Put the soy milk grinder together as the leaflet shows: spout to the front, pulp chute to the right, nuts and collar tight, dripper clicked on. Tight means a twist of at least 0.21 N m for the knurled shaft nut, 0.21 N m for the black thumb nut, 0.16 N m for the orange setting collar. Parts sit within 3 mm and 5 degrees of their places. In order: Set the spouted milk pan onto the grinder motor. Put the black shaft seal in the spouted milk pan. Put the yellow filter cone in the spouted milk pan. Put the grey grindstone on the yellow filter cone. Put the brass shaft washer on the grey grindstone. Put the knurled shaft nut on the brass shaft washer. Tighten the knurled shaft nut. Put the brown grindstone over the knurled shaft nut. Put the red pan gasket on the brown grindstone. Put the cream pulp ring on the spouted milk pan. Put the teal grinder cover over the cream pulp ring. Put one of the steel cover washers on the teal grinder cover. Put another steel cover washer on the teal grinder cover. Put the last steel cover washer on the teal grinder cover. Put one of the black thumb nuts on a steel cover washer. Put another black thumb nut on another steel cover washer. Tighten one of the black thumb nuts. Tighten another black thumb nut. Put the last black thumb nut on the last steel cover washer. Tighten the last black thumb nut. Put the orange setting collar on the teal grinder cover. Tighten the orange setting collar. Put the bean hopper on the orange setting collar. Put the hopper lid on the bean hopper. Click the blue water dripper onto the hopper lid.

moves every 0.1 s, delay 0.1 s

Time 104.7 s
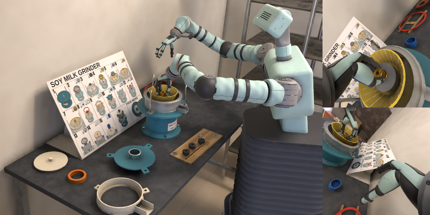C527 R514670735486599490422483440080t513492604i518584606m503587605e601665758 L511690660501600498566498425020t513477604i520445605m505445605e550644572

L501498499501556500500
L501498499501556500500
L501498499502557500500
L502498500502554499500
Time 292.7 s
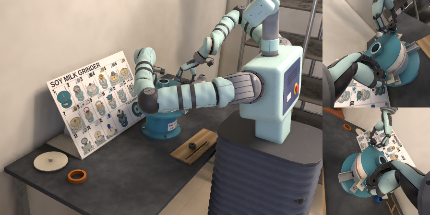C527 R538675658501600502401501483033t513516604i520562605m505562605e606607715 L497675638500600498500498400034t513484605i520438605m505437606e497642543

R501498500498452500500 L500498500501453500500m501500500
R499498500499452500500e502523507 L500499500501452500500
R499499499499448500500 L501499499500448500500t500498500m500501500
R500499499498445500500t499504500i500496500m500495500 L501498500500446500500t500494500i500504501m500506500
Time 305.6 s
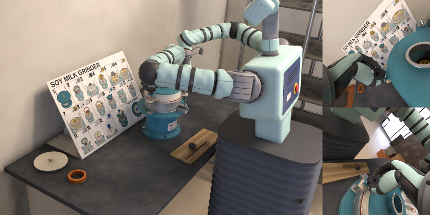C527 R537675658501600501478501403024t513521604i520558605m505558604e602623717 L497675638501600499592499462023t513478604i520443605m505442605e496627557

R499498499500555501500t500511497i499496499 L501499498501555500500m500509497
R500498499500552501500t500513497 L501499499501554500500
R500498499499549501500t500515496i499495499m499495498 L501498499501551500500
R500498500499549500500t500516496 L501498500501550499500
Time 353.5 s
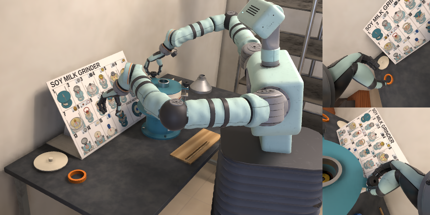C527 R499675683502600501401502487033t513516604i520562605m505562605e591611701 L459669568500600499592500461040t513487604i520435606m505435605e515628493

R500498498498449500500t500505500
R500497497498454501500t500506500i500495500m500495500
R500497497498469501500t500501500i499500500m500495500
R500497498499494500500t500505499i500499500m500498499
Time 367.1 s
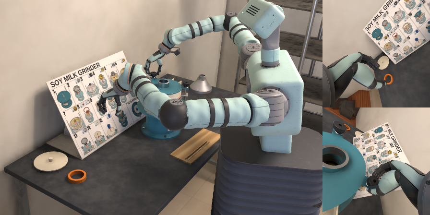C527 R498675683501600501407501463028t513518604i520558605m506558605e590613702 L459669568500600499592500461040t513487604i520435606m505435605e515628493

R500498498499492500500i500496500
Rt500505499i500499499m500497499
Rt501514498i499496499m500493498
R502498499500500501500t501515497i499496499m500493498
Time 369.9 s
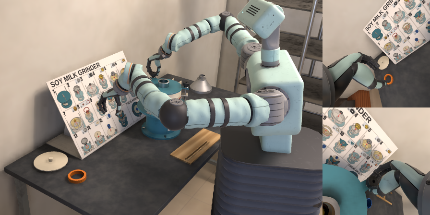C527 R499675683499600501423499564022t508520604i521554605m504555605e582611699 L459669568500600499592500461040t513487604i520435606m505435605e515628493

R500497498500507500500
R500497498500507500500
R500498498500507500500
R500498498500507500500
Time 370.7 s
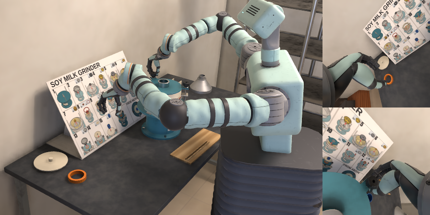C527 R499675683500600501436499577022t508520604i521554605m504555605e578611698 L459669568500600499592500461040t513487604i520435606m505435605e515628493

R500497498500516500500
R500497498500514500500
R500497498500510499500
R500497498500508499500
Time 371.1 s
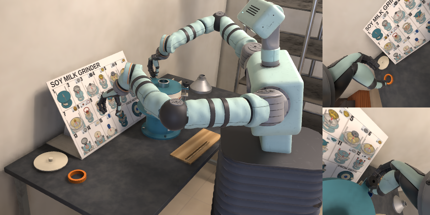C527 R499675683500600501451499587022t507520604i521554605m505555605e574611696 L459669568500600499592500461040t513487604i520435606m505435605e515628493

R500497498500507500500
R500497498500507500500
R500498498500509500500
R500498498499513500500
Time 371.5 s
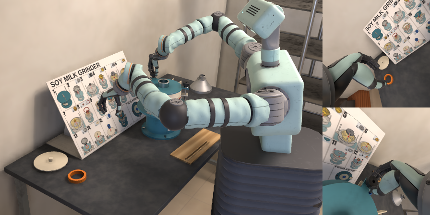C527 R499675683500600501460499591022t507520604i521554605m505555605e572611695 L459669568500600499592500461040t513487604i520435606m505435605e515628493

R500497498499516499500
R500497498500514499500
R500497498500510500500
R500497498500508500500e491496494
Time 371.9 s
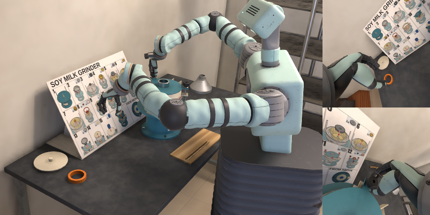C527 R499675683500600500477500597022t506520604i521554605m505555605e569610693 L459669568500600499592499461040t513487604i520435606m505435605e515628493

R501497498500508500500
R501498499500500500500
hold
hold
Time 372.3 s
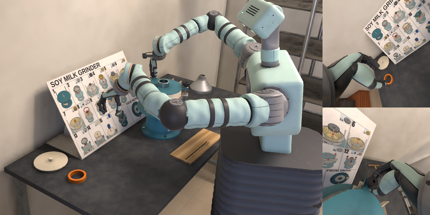C527 R499675683499600501479499598022t506520604i521554605m505555605e568609693 L459669568500600499592500461040t513487604i520435606m505435605e515628493

hold
hold
R500498498500505500500t513522494
R500498498500508500500t508510498i499495498m500495498
R501498498500508500500t501500500i500501500m500499500
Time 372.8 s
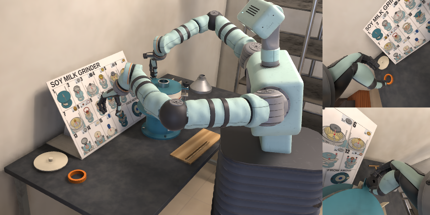C527 R499675683499600501483499598022t505520604i521554605m505555605e567609692 L459669568500600499592500461040t513487604i520435606m505435605e515628493

R501498498500503499500t502499500m500501500
R501498498500484499500t502498500i500502500m500501500
R501498499500464500500t503498500i500502500m500502499
R501498499499454500500t502496500i500504500m500503500
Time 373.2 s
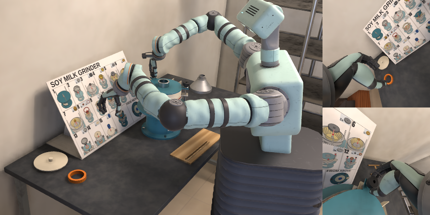C527 R498675683500600500469499595026t505518603i521556605m505557605e572610695 L459669568500600499592499461040t513487604i520435606m505435605e515628493

R502498499499452500500t504496501i500506500m500505500
R501499500500451500500t505498501i499505500
R501499499500451500500t505500501
R501498499499451500500t503502500
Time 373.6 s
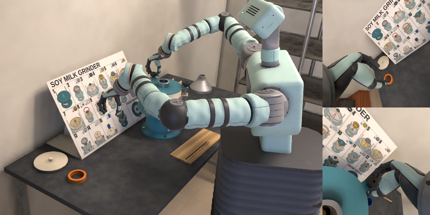C527 R498675683500600500413500550035t510514604i520562605m505562605e587612701 L459669568500600499592500461040t513487604i520435606m505435605e515629493

R501498499499451500500t502504500i500498500m500497500
R501498499499452501500t501506500i500496500m500495500
R500497500499455501500t501505500
R500497499499466501500t501504500i500496500m500495500
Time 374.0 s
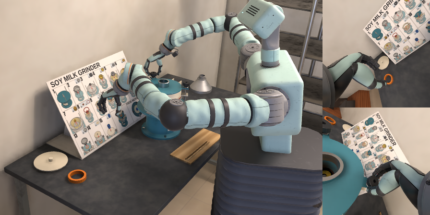C527 R499675683501600500402501479028t512518604i520560605m505559605e591613702 L459669568500600499592500461040t513487604i520435606m505435605e515629493

R500498498499479501500t500499500i500496500m500495500
R500498499499490501500i500496500m500495500
R500498499499497500500t498505499i499500500m500499499
Rt499516497i499497499m500496498
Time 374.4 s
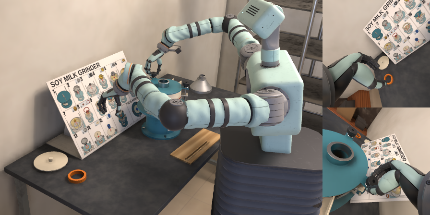C527 R498675683499600499411499454027t514516605i520556605m505555606e589615702 L459669568500600499592499461040t513487604i520435606m505435605e515629493

Rt500520495i499495498m500494497
Rt501520495i499494498
Rt502521494i499492498m500492497
R500498498500501500500t502523493i499490498m500490496
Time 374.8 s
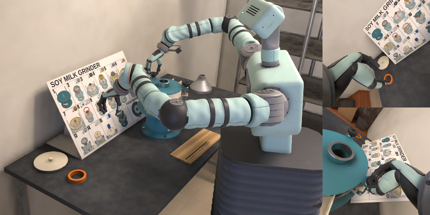C527 R498675683500600499411499454024t513519604i520557605m505555605e589615702 L459669568500600499592500461040t513487604i520435606m505435605e515629493

R500498498500507500500
R500498498500514500500
R500498499500518500500t503524492
R500498499500519500500e502494499
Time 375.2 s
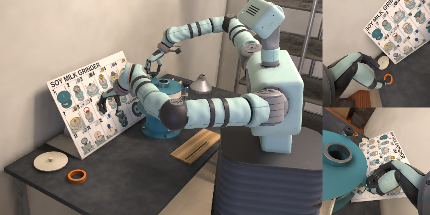C527 R498675683500600499406500466024t512519605i520555605m506555605e591614702 L459669568500600499592500461040t513487604i520435606m505435605e515629493

R500498499500519500500
R500498500500518500500
R500498500500514500500t509524493i498493498
R500498501501510501500
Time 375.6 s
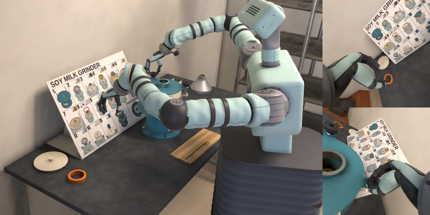C527 R498675682500600499400500492023t507520604i520554605m506556605e591612702 L459669568500600499592500461040t513487604i520435606m505435605e515628493

R500498501501508501500t512524492m498488495
R500498502500507500500
R501499500500499500500t513524492
hold
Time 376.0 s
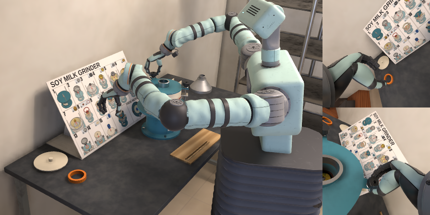C527 R498675682499600499400499500022t508520604i520554605m505557605e591612702 L459669568500600499592500461040t513487604i520435606m505435605e515628493

Rt514523492
hold
hold
Rt508517496i499495499m500491497
R500498500500500500500t502505499i500499499m500497499
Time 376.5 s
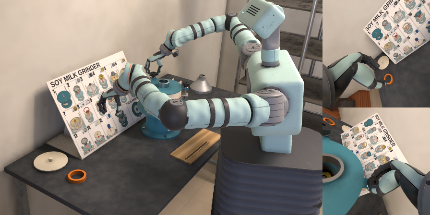C527 R499675682499600499400499497023t511520604i520554605m505557605e591612702 L459669568500600499592500461040t513487604i520435606m505435605e515628493

Rt499499500i500501500m500501500
Rt500499500i500502500
R501499500t500499500i500502500m500502500
R501499500500501500500t500499500i500503500m500503500
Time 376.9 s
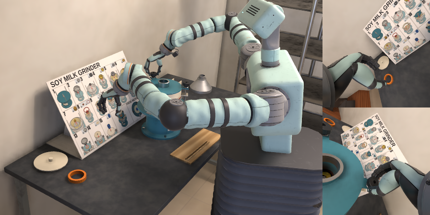C527 R498675682499600499400499497027t511517604i521556605m505558606e591612702 L459669568500600499592500461040t513487604i520435606m505435605e515628493

Rt501495500i500507500m500506500
R501498499t502494500i499510500m500506500
Rt502496500i499507500
R501496499t501499500i500503500
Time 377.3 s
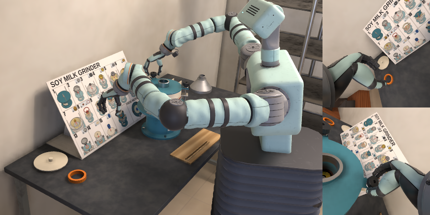C527 R498675683499600499400499498040t512513604i520565605m505565606e591612702 L459669568500600499592500461040t513487604i520435606m505435605e515628493

R501488499
R501478498t500501500
R501471498
R501467499
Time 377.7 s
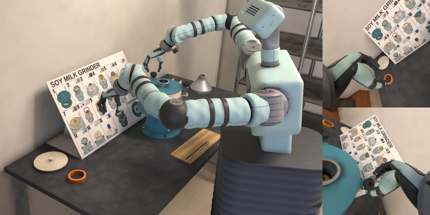C527 R498667682499600499400499497040t512513604i520565605m505565606e593610701 L459669568500600499592500461040t513487604i520435606m505435605e515628493

R501467499501499499500
R501471499
R501482499
hold
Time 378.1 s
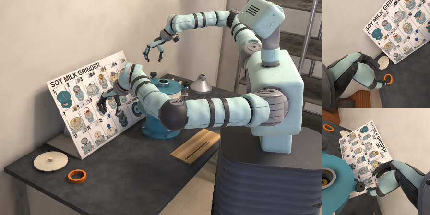C527 R498656683500600500400500497039t512513604i520565605m505565606e594608701 L459669568500600499592500461040t513487604i520435606m505435605e515628493

hold
hold
B500499496
R501498498 B500495485
B501490470
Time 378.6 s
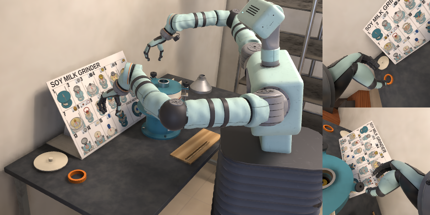C527 R500656684500600500400500498039t512513604i520565605m505565606e597608702 L459669570500600499592500460040t513487604i520435606m505435605e514628496

B501485456
B500481444
B500478436
B501477432
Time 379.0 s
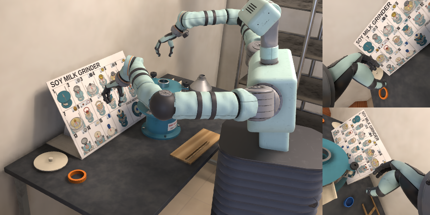C527 R518656707500600500401500512039t512513604i520565605m505565606e620608711 L461669600500600499585499447040t513487604i520435606m505435605e504628521

B500477432
B500479437
B500482446
B501485457
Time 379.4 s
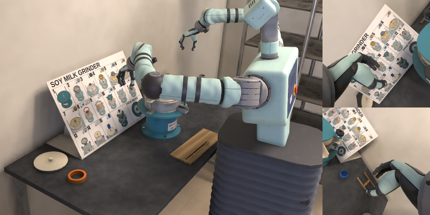C527 R550656733500600500405500532039t512513604i520565605m505565606e648608717 L473669640500600499573499431040t513487604i520435606m505435605e499628552

B501490471
B500496487
hold
hold
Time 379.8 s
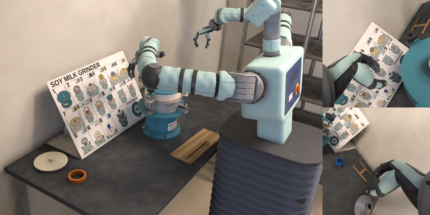C527 R562656741500600500408500538039t512513604i520565605m505565606e656608718 L479669654500600499567499426040t513487604i520435606m505435605e498628561

hold
hold
hold
hold
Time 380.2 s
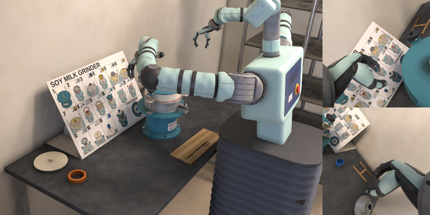C527 R562656740500600500408500538039t512513604i520565605m505565606e656608718 L478669653500600499567500426040t513487604i520435606m505435605e498628561

hold
hold
L495504489500496500500t500505500i500495500m500495501
L489511479500492500500t500510500i500489500m500490501
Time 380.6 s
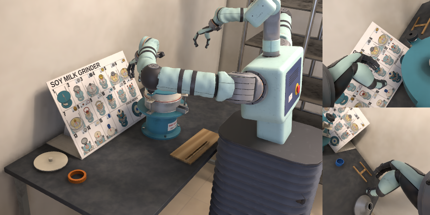C527 R562656740500600500408500538039t512513604i520565605m505565606e656608718 L478669652500600499568500427040t513487605i520435606m505435605e498629560

L483518469500490500500t500515500i500485500m500485500
L478523461500489500500t500517499i500483499m500483499
L476525457500489500500t500515499m500485500
L476525456500490500500i500493499m500491500
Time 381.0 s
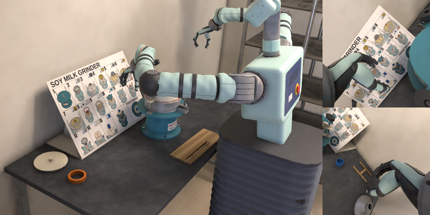C527 R562656740500600500408500538039t512513604i520565605m505565606e656608718 L470678638500600499579500438074t513504604i520417605m505417605e497633547

L476525456500490500500i500496499
L476526456500489500500
L475526457500489500500i500499500
L475525457500490500500
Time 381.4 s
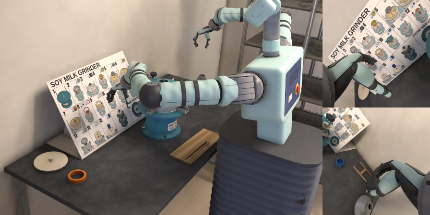C527 R562656740500600500408500538039t512513604i520565605m505565606e656608718 L459691619500600500588500452081t513510603i520411604m505411605e499637534

L476525457500490500500
L476526457500490501500e505506482
L476526457500490501500
L476525457500490500500
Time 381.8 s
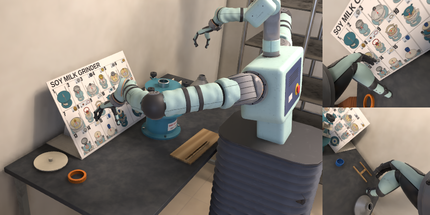C527 R562656740500600500408500538039t512513604i520565605m505565606e656608718 L449703600500600500594500466081t513510603i520411604m505411605e502640525

L476525457500490500500
L476525457500490501500
L476525457500490501500
L476525457500489500500
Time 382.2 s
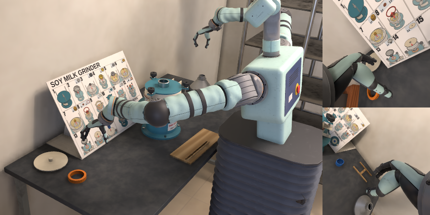C527 R562656740500600500408500538039t512513604i520565605m505565606e656608718 L438715580500600500598500481081t513510603i520411604m505411605e504645520

L476525458500489501500
L478524460500489501500
L482519467500489501500
L487513477500491501500e499508509
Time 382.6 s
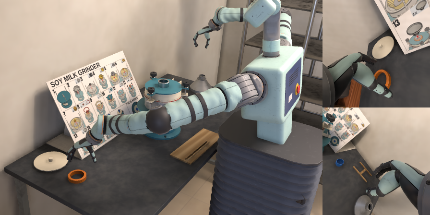C527 R561656740500600500408500538039t512513604i520565605m505565606e656608718 L428726562501600500600499497081t513510603i520411604m505411605e505651521

L494506488500495501500
hold
L501498500
hold
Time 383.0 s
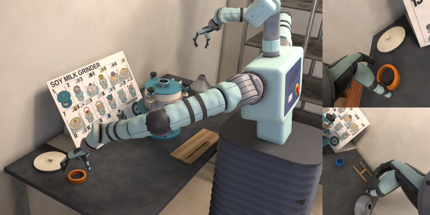C527 R562656740500600500408500538039t512513604i520565605m505565606e656608718 L425729558500600500600500504081t513510603i520411604m505411605e505651522

L501500500
L501507502
L500513503
L500515502499500500500
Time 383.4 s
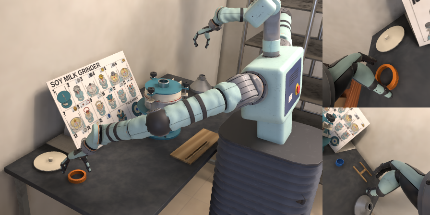C527 R562656740500600500408500538039t512513604i520565605m505565606e656608718 L425732558500600500600500504081t513510603i520411604m505411605e505654524

L501513501
L502506500
hold
hold
